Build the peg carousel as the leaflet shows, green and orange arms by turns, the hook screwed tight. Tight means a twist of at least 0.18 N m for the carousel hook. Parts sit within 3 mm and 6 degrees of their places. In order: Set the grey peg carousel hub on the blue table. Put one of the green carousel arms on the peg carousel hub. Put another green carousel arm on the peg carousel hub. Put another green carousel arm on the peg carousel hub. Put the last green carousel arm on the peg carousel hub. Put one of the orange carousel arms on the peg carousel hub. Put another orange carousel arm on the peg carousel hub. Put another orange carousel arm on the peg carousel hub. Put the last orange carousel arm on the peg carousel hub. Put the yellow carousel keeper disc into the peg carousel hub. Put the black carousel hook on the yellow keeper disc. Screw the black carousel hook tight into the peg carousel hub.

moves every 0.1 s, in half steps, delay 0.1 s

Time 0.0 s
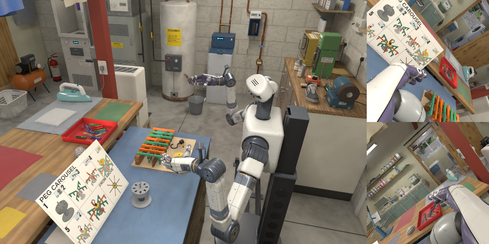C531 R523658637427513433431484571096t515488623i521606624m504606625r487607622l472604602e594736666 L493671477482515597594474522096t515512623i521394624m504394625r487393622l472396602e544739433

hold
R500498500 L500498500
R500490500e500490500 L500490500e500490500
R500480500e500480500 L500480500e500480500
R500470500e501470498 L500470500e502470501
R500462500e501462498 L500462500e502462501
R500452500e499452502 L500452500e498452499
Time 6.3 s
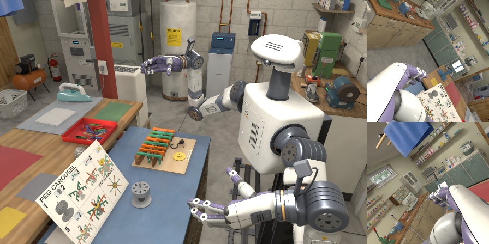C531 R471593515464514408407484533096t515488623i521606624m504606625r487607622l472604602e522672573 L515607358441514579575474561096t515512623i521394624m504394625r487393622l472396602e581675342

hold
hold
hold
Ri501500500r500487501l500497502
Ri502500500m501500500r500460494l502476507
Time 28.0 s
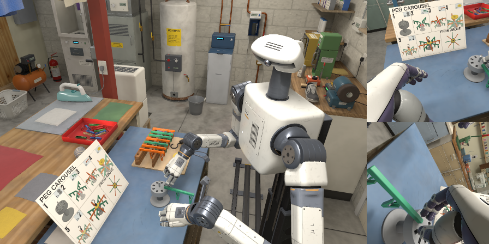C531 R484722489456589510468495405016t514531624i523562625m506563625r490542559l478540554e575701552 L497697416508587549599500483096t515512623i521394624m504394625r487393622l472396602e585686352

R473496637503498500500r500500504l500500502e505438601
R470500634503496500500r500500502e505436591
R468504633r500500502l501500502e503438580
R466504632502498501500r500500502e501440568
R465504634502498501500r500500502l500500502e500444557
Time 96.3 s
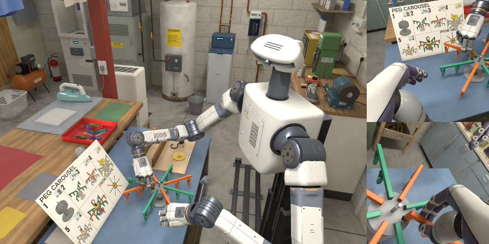C531 R458722481498600497544498410005t515537625i524557625m507557626r490543556l478542551e514685542 L496697416509587549599500483096t515512623i521394624m504394625r487393622l472396602e585686352

R500512500
R500512500
R500514500
R500514500
R500512500
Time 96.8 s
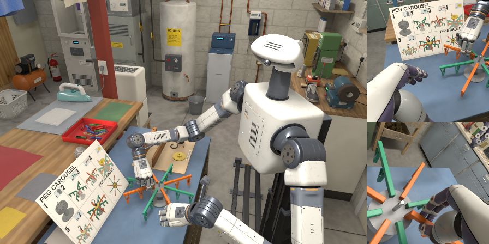C531 R458725481498600496544497410005t515537625i524557625m507557626r490543556l478542551e515686542 L496697416509587549599500483096t515512623i521394624m504394625r487393622l472396602e585686352

R500512500
R500512500
R500514500
R500512500
R500510500
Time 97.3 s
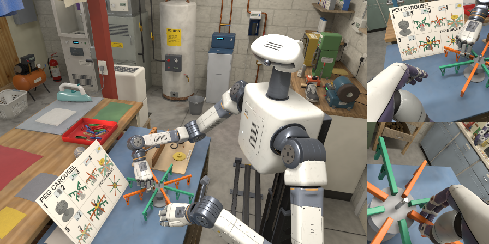C531 R458728481498600496544497410005t515537625i524557625m507557626r490543556l478542551e516687541 L496697416509587549599500483096t515512623i521394624m504394625r487393622l472396602e585686352

hold
hold
hold
Rt501507498i499497499m499496498
R500498500t500501500i500500501m500499500
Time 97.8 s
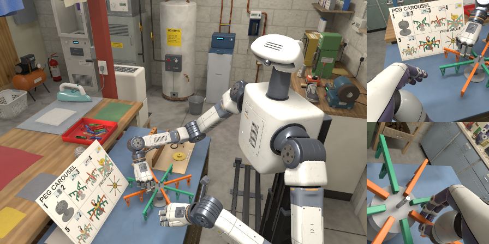C531 R458729481498600496544497410005t515537625i524557625m507557626r490543556l478542551e516687541 L496697416509587549599500483096t515512623i521394624m504394625r487393622l472396602e585686352

Rt500498500i500502500m500502500
R500492500t500496500i500504500m500504500
R500476500t500492499i500508499m500508499r500499502l500499501
R502458504500504500500i500506500r500498504l501497503
R513446530503518500500t500496500m500504500r500499503l500498505
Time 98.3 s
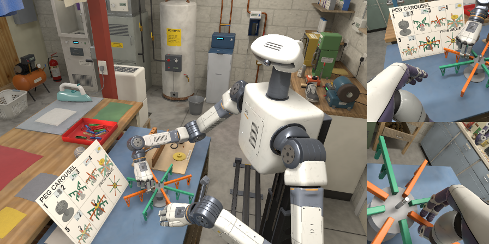C531 R459727481498600496544497410015t515532625i524562625m506562625r490543557l478541551e516687542 L496697416509587549599500483096t515512623i521394624m504394625r487393622l472396602e585686352

R526446562504534498500r500499506l500499503
R540466597504552498500l500500502
R547490617504564501500r500499505l500501503
R551506625504570501500r500500502e625510600
R552510624506570502500r500500502e630500590
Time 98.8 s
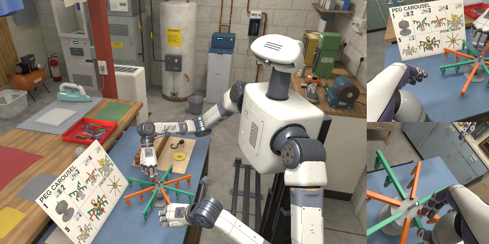C531 R465718497498600499514500401023t515528625i524565625m506566625r490540564l478539556e528688558 L496697416509586549599500483096t515512623i521394624m504394625r487393622l472396602e585686352

R551510623506570502500l501500501e633492576
R551510623506568502500e635486563
R551512623505568504500e637486544
R551512625506570505500l500499501e638488523
R552512624506570505500e635492503
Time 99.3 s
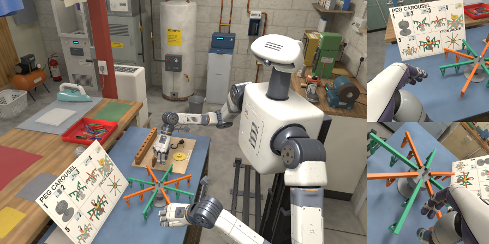C531 R476720524497600504462503407023t515528625i524565625m506566625r490540566l479540559e561686575 L496697416508586549599500483096t515512623i521394624m504394625r487393622l472396602e585686352

R551512623508570506500e628498483
R551514623507570508500e621504465
R549518621507568508500e609508451
R547534615504562508500
R541552598505554506500
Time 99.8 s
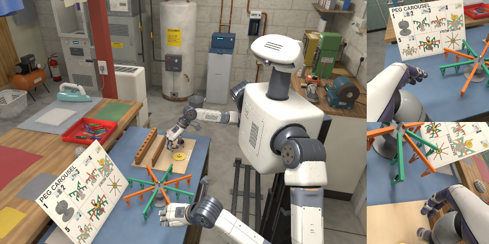C531 R488722554496599511418503444023t515528625i524565625m506566625r490540566l479539559e591686571 L496697416508587549599500483096t515512623i521394624m504394625r487393622l472396602e585686352

R528572566504536505500
R513580532503520502500
R503574510
R500554500
R501530498
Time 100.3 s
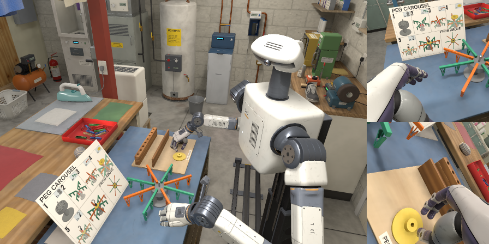C531 R496737571496599515404500474023t515528625i524565625m506566625r490540566l479539559e601689560 L496697416509587549599500483096t515512623i521394624m504394625r487393622l472396602e585686352

R501512498
hold
hold
hold
R499504502498500499500t500489500i500511500m500511500
R499506502495500496500
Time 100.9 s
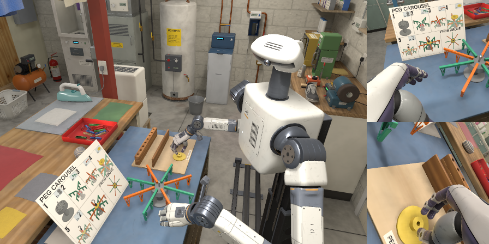C531 R496741571496599515404500473023t515528625i524565625m506566625r490540566l479539559e601690559 L496697416509587549599500483096t515512623i521394624m504394625r487393622l472396602e585686352

R498508503492498497500
R498508503494498498500
R499508504494498498500
R499508502
R500518500
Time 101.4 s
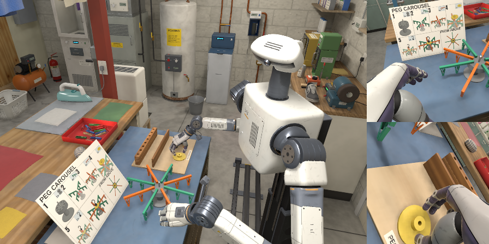C531 R495743572498599511404501472044t515517625i524576625m507577625r490540566l479539559e599689561 L496697416509587549599500483096t515512623i521394624m504394625r487393622l472396602e585686352

R501528498
R501524498
hold
hold
hold
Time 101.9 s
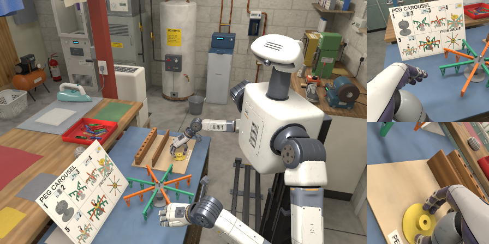C531 R495747572498599510404501472044t515517625i524576625m507577625r490540566l479539559e598690561 L496697416509587549599500483096t515512623i521394624m504394625r487393622l472396602e585686352

Rt500506500i500495500m500495500
hold
Rt500506500i500495500m500495500
Rt500505500i500495500m500495500
Rt500505500i500495500m500495500
Rt500500499i500495500m500494500
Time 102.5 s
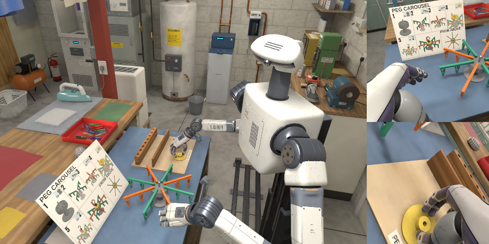C531 R495747572498599510404501472032t515524625i524571625m506570626r490540566l479539559e598690561 L496697416509587549599500483096t515512623i521394624m504394625r487393622l472396602e585686352

Rt500499500i500495500m500494500
Ri500495500m500494500
Ri500494500m500494500
Ri500494500m500494500
Ri500494500m500499500
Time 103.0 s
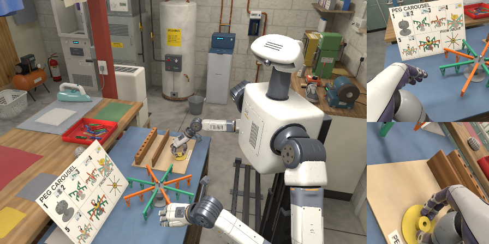C531 R495747572498599510404501472025t515523625i524564626m506562626r490540566l479539559e598690561 L496697416509587549599500483096t515512623i521394624m504394625r487393622l472396602e585686352

Ri500494499m500500499
Ri500494499
Rt500509499i499498499m500496499r500500499
Rt501514497i498497498m499493498r500500497l500501498
Rt501518496i498495498m499492498l501500497
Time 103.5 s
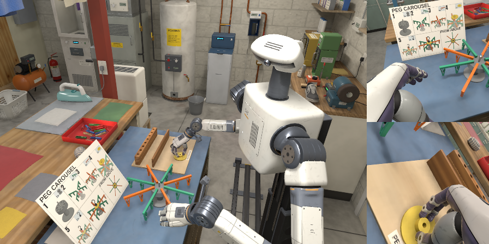C531 R495747572498599510404501472022t515522625i525557626m507560625r490540566l479539559e598690561 L496697416509587549599500483096t515512623i521394624m504394625r487393622l472396602e585686352

Rm499493497r500500497l501501497
Rt501515496i499493498r500500497l501501498
R499488502m500492497r500500497l500500498
R499466502r500500497l500500498
R498438496e502492511
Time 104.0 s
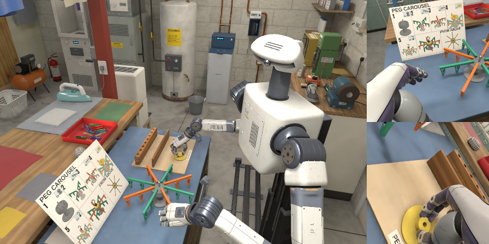C531 R496747572498599510404501472020t515524624i524558625m506559626r490540561l479540555e598690561 L496697416509587549599500483096t515512623i521394624m504394625r487393622l472396602e585686352

R497416488500496500500t501515497m500492496r500500497l500501498e501490516
R490408463500490500500
R480414433500480500500
R471432401500472500500r499501498l500501498
R467454383500466500500
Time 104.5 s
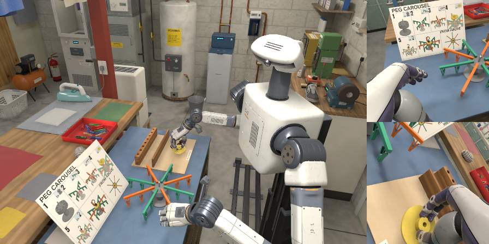C531 R494728565497599510406501466020t515524625i524558625m506559626r491540558l479541553e598687565 L497697416509587549599500483096t515512623i521394624m504394625r487393622l472396602e585686352

R466468375499464502500
R464474371499462502500r500502499e429518505
R465476369499462502500e420522497
R464476368499462502500e410524493
R465478369500462503500e405522487
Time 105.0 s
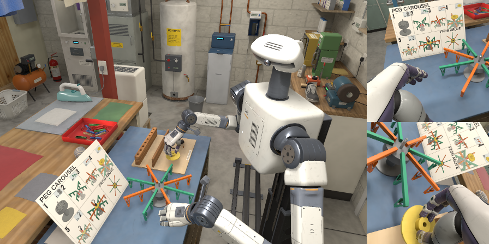C531 R486720539494599509418500443020t515524625i524558625m506559626r490542556l478542551e583691568 L496697416509587549599500483096t515512623i521394624m504394625r487393622l472396602e585686352

R464478371500462503500e400522477
R464478371500462503500e394522465
R464478371500464503500e392520454
R466478375500464503500e396516445
R469482384502468501500e406510442
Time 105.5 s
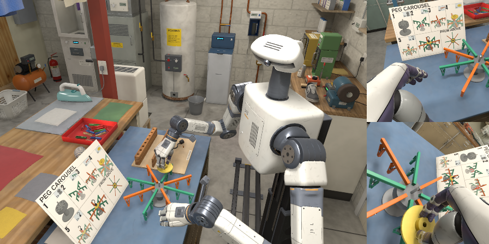C531 R476715505489599508442500419020t515524625i524558625m506559626r490543556l478542551e558696562 L496697416509587549599500483096t515512623i521394624m504394625r487393622l472396602e585686352

R477494410502474501500e434508451
R488512446500484503500
R496520479
hold
hold
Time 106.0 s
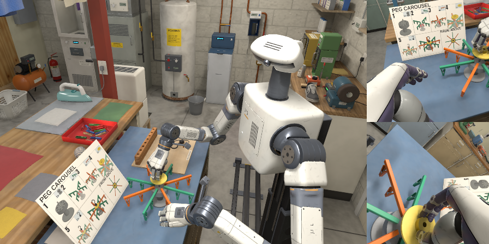C531 R471714487486599507458501409020t515524625i524558625m506559626r490543556l478542551e545698552 L496697416509587549599500483096t515512623i521394624m504394625r487393622l472396602e585686352

R500500500
hold
hold
R500502500496500495500
R500504500494500491500
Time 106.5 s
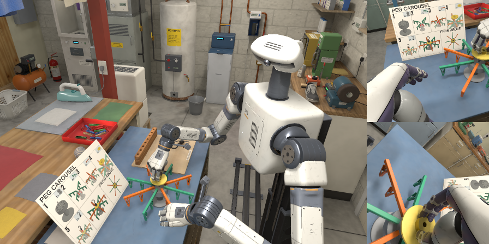C531 R471715486486599506458500409020t515524625i524558625m506559626r490543556l478542551e545698552 L496697416509587549599500483096t515512623i521394624m504394625r487393622l472396602e585686352

R498508499496500492500
R498510499
R500512497
R500512500
R502512501
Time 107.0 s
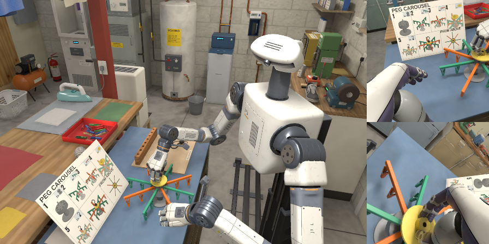C531 R471717486490599504458500409020t515524625i524558625m506559626r490543556l478542551e545698552 L496697416509587549599500483096t515512623i521394624m504394625r487393622l472396602e585686352

R502514501
R500514500
R500514500
R500512500
R500512500
